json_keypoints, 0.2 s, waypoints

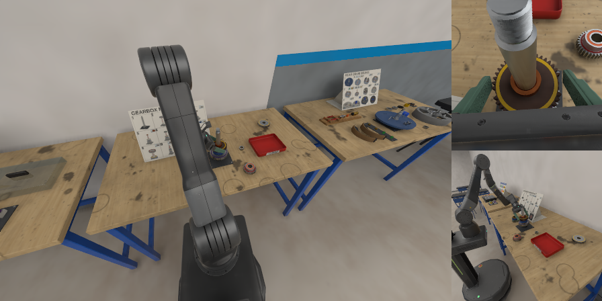R 541 -60 111, 23 -71 -67, -95 -30 0, 100. Camera -87 -11 688, 70 -10 -70, -14 -99 0
{"arm": {"points": [513.5, 25.1, 191.1, 597.5, -42.2, 111.2, 483.6, -78.4, 111.3]}}

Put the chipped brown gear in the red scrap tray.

{"arm": {"points": [513.8, 25.7, 191.5, 578.6, -47.7, 111.5, 502.8, -71.8, 111.7]}}
